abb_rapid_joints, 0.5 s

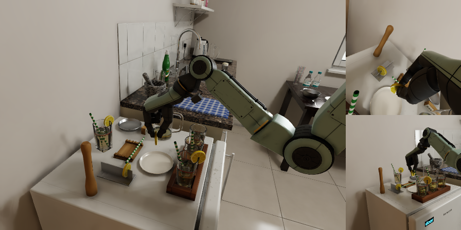R joints 18 9 110 18 -86 -26, 598 -88 161, 1 0 -100, 98 20 1, 0, tips 19 44 148, 22 65 150, 8 53 77, -13 51 68. Torso joints 787. Camera 407 459 527, 22 -87 -45, -95 -29 9
MoveAbsJ [18.3,9.4,109.8,17.7,-85.7,-26.1], vmax, fine, tool0;
g_MoveTo 0.0;
Set_thumb [19.4,43.9,148.2];
Set_index [22.0,65.0,150.4];
Set_middle [8.4,53.3,77.0];
Set_ring [-13.5,50.9,68.2];
Set_torso [787.2];

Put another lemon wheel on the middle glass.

MoveAbsJ [34.6,7.4,117.9,31.0,-101.2,-44.7], vmax, fine, tool0;
Set_thumb [20.3,51.2,146.3];
Set_index [23.0,58.3,148.3];
Set_middle [8.4,53.4,76.9];
Set_ring [-13.5,51.0,68.1];
